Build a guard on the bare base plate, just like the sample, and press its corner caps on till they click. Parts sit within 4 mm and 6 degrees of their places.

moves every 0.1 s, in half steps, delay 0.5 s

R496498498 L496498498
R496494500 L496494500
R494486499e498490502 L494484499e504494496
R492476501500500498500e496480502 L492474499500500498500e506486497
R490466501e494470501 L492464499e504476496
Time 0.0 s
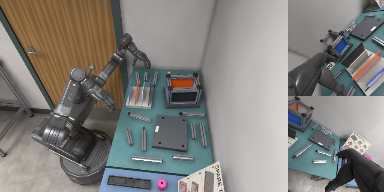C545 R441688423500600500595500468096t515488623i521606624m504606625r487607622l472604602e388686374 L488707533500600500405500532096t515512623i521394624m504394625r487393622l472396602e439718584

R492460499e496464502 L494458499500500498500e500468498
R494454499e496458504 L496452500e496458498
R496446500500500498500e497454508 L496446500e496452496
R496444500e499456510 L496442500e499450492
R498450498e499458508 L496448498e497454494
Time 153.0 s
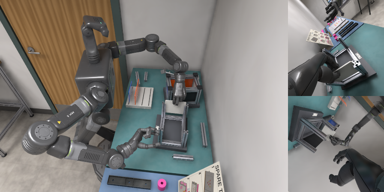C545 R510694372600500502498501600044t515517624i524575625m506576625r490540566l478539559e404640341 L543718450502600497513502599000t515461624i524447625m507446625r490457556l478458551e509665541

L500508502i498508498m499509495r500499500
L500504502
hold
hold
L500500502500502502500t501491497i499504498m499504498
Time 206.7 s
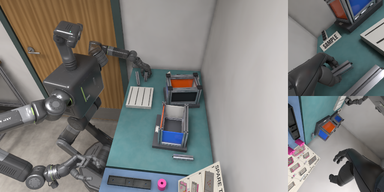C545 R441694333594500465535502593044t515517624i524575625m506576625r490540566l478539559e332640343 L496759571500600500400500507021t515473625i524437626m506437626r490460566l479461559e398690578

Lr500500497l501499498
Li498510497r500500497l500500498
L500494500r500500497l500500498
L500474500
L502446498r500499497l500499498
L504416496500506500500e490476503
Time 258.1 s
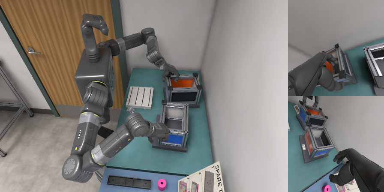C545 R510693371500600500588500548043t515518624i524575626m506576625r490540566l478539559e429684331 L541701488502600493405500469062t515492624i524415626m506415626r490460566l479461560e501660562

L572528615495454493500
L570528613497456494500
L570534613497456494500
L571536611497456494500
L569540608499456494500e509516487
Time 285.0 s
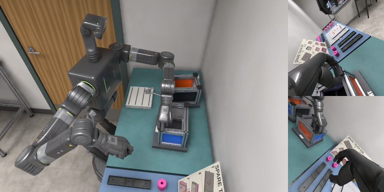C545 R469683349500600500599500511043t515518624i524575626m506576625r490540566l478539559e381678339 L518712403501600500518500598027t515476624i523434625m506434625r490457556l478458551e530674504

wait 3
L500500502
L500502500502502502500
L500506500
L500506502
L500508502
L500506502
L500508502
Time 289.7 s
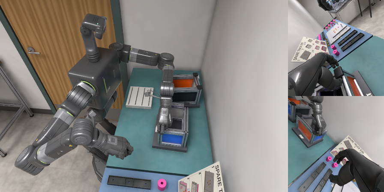C545 R469683348500600500599500511043t515518624i524575626m506576625r490540566l478539559e381678339 L518716403500600499514501599041t515482624i524426625m506426625r490459562l478460555e530676504

L501478512r500501501l500500501
L501482530r500501501
L504488543e507488535
L504496541502500500500
L504500528
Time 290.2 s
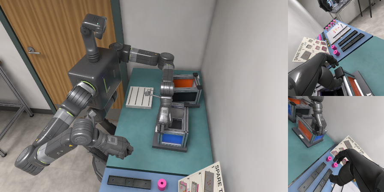C545 R469683348500600500599500511043t515518624i524575626m506576625r490540566l478539559e381678339 L518713403501600499514501599041t515482624i524425625m506425625r490459565l479461559e530675504

L499500514
hold
hold
hold
hold
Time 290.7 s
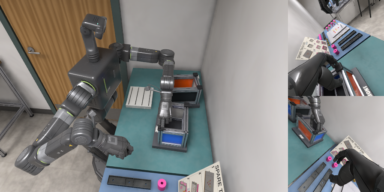C545 R469683349500600500599500511043t515518624i524575626m506576625r490540566l478539559e381678339 L518711410501600500514500599041t515482624i524425625m506425625r490460566l479461559e531673511

L502502504
L502506502
L500510502
L500512502
L500516504
L500520504m500499501
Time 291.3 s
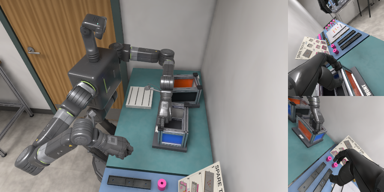C545 R469683348500600500599500511043t515518624i524575626m506576625r490540566l478539559e381678339 L518712411501600500514500599041t515482624i524425625m506425625r490460566l479461559e531673511

L502524504i500498501m500498501
L502528504504500500500i500497501
L502500502502500500500m500497501
Lm500496501
Li500496501m500497501
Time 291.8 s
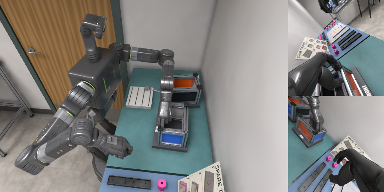C545 R468683349500600500599500511043t515518624i524575626m506576625r490540566l478539559e381678339 L518712410500600498514502599040t515482624i524427625m506427624r490460566l479461559e531674512

Li500499500m500500501
Li500500501
Li500501500
Lm501500500
L502502504504500500500
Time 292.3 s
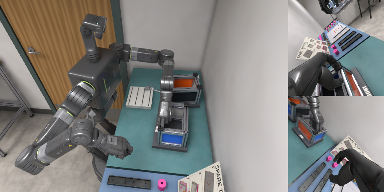C545 R469683348500600500599500511043t515518624i524575626m506576625r490540566l478539559e381678339 L518712410500600498514502599042t515482624i524424626m506424625r490460566l479461559e531675512

L501506506
L499510506
L499516506m499500500
L499520506
L501524506
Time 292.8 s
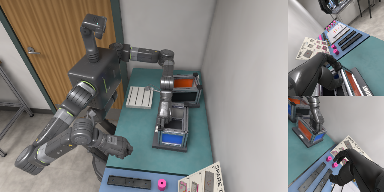C545 R469683348500600500599500511043t515518624i524575626m506576625r490540566l478539559e381678339 L518712410500600499514501599042t515482624i524425626m507425625r490460566l479461559e531674512

L501528506
L503532506
L503536506m500498501
L503542506
L503546508
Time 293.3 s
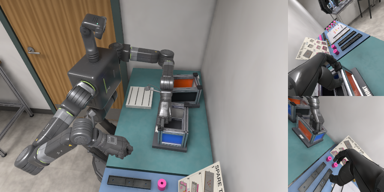C545 R468683349500600500599500511043t515518624i524575626m506576625r490540566l478539559e381678339 L518713410500600497514503599041t515482624i523425625m506426625r490460566l479461559e531675512

L504500500500500500500
L504500500502500500500i501498502m500496502
hold
Lm501500500
hold
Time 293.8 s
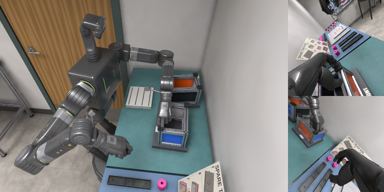C545 R468683349500600500599500511043t515518624i524575626m506576625r490540566l478539559e381678339 L518713410500600494514506599040t515482624i523426624m506427624r490460566l479461559e531676512

Li500500499
Li499500499m500501500
hold
hold
hold
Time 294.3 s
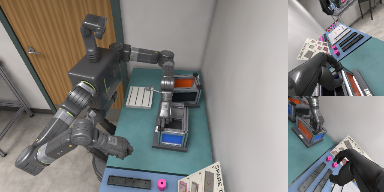C545 R469683348500600500599500511043t515518624i524575626m506576625r490540566l478539559e381678339 L518712409500600495514505599042t515482624i524425626m507424625r490460566l479461559e531676512

L501496506t500501500i500499500m499499500
L503470506502496500500t500507500i500492500m499492500
L509440511500490500500t500510500i500489500m499488500
L535424531500470502500i500492500m500491500
L565434558500452502500m501497500
L583456586500440502500e501462580
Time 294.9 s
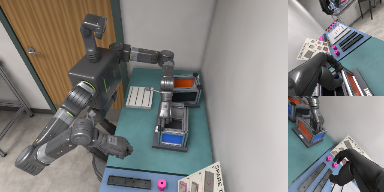C545 R469683348500600500599500511043t515518624i524575626m506576625r490540566l478539559e381678339 L518713409500600495514505599041t515482624i523425625m507425625r490460566l479461559e531676512

L583476604500438504500e494472592
L580492615502434504500
L572498617502436504500
L564506620502436502500
L561506624502432502500
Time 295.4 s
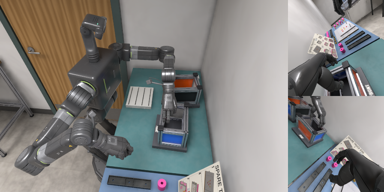C545 R469683348500600500599500511043t515518624i524575626m506576625r490540566l478539559e381678339 L529699419500600495485505599061t515491624i523415625m506415625r490460566l479461559e532668523

L555508623502432502500
L553510625502432504500e467494575
L551514629502430504500e463492575
L547516631502430504500
L545514632502428502500
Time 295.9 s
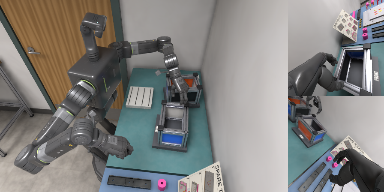C545 R469683348500600500599500511043t515518624i524575626m506576625r490540566l478539559e381677340 L548698449500600495432503574061t515491624i523415625m507415625r490460566l479461559e527666548

L541518632502430504500
L539520630502430504500
L537520632502428504500
L531524631502428502500
L528526633502430502500e467498535
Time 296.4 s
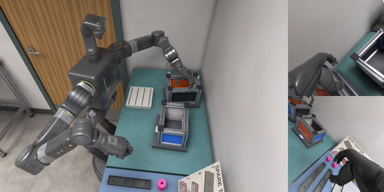C545 R469683349500600500599500511043t515518624i524575626m506576625r490540566l478539559e381678339 L559701479499600495404501527061t515491624i523415625m507415625r490460566l479461559e517666566

L522530632502430504500
L520532632502430504500
L515538630502432504500
L509546629502432504500
L501556623502434504500
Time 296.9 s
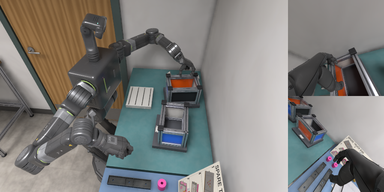C545 R469683349500600500599500511043t515518624i524575626m506576625r490540566l478539559e381678339 L568706512500600495406498465061t515491624i523415625m507415625r490460566l479461559e508667577

L496568616502434504500
L487586597502440502500
L483604579502444502500e496516502
L483614551502454502500e509520491
L488610527502464502500
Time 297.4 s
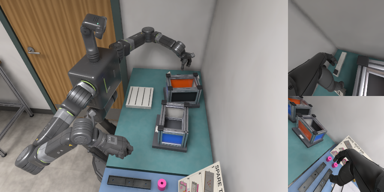C545 R469683349500600500599500511043t515518624i524575626m506576625r490540566l478539559e381678339 L572716545499600495443495418061t515491624i523415625m507415625r490460566l479461559e501669583

L491596507500478500500
L496574502500488500500
L500540498
L500514498
hold
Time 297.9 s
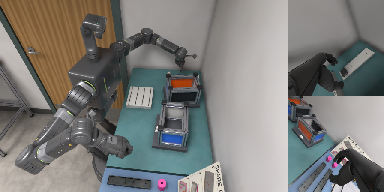C545 R469683349500600500599500511043t515518624i524575626m506576625r490540566l478539559e381678339 L568744566499600495491495401061t515491624i523415625m507415625r490460566l479461559e501674583

hold
hold
hold
hold
L502500496
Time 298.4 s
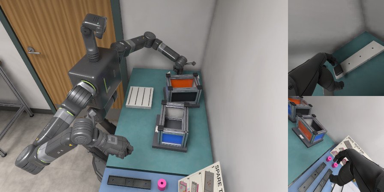C545 R469683349500600500599500511043t515518624i524575626m506576625r490540566l478539559e381678339 L567754566499600495496495400061t515491624i523415625m507415625r490460566l479461559e503678580

hold
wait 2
L499500506502500500500t500496500i500503500m500503500
L499500512506500499500t500493500i500506500m500505500
L499502514508500499500m500505500
L501502512t500495500i500505500m500505500
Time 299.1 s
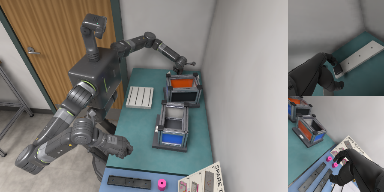C545 R469683349500600500599500511043t515518624i524575626m506576625r490540566l478539559e381678339 L568754566499600495496495400061t515491624i523415625m507415625r490460566l479461559e503678580

L501502508504500500500t500496500i500504500m500505500
L502504504i500501500m500502500
L500506500t501488499i500506500m500505499r500499498l500499499
L500506498t500499500i500501500m500501500r500499500l500499500
L500504498t500491499i500506500m500506499r500500499l500500499
L500504500t499505500i500499500m500499500r500500501l500500501
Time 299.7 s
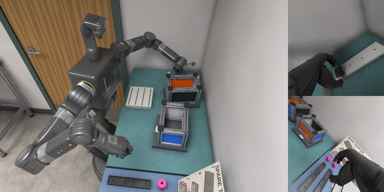C545 R469683349500600500599500511043t515518624i524575626m506576625r490540566l478539559e381678339 L568755569500600500496500400045t515483624i523423625m507423625r490460566l479461559e503678580

hold
Lt500506501m500497501r500500501
hold
hold
Lt500494500i500504500m500505500
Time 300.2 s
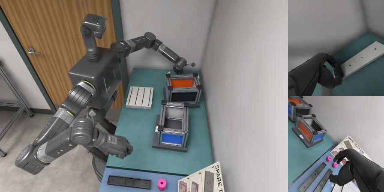C545 R469683349500600500599500511043t515518624i524575626m506576625r490540566l478539559e381678339 L568756569500600500496500400034t515476624i523428625m507427625r490460565l479461559e503679580

Lt500493500
Li500504500m500505500
Lt500495500i500504500m500505500
Lt500500499i500504500m500505500
Lt500501500i500504501m500501500
Lt500492499i500501500m500503499
Lt501480495i499505498m499507497r500500497l501500498
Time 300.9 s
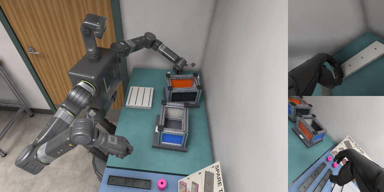C545 R469683349500600500599500511043t515518624i524575626m506576625r490540566l478539559e381678339 L567756569500600500496500400033t515477625i523429625m507429625r490460566l478461560e503679580

Lt503471490i499510496m499512495
Lt503471490i499513496m499514495r500500497l501500497
Li499514496m500515494r500500497
Lt502473491l500500498
Lr500500497l500500498
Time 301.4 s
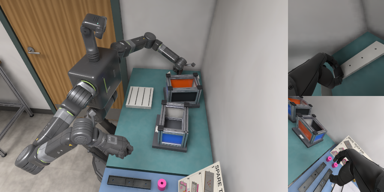C545 R469683349500600500599500511043t515518624i524575626m506576625r490540566l478539559e381678339 L567756569500600500496500400029t515475625i523431626m507431626r490460565l479461559e503679580

Lr500500497l500500498
hold
L502494500r500499497l500499498
L502470500500502500500
L500442498500504500500
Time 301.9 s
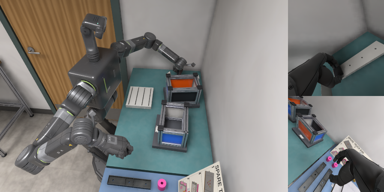C545 R469683349500600500599500511043t515518624i524575626m506576625r490540566l478539559e381678339 L567756569500600500496500400027t515474624i524432625m507431625r490460561l479461555e503679580

L500410496500512500500r499499499l500499498
L499392490500522500500
L498378478500534500500
L496376459500544500500t503472490r500499499l500499499
L494384435500552500500
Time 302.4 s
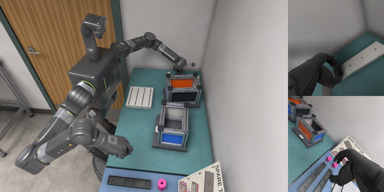C545 R469683349500600500599500511043t515518624i524575626m506576625r490540566l478539559e381678339 L568753569500600500495500400027t515474624i524432625m507431625r491459557l479460553e502677581

L494402413500558502500e498476504
L494420391500564502500e510480495
L491436379500566502500e521486486
L489452373500566500500e528492480
L489460373500566500500
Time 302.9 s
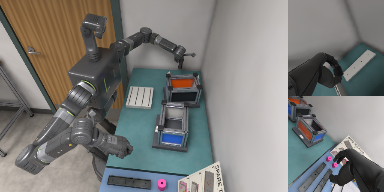C545 R469683349500600500599500511043t515518624i524575626m506576625r490540566l478539559e381678339 L567724563501600500469500405027t515474624i524432625m507431625r490458556l478458551e496669587

L489468369498568500500
L490472367498570502500
L488478366498568500500
L488480364498568500500e546494452
L488484366500568500500e547494448
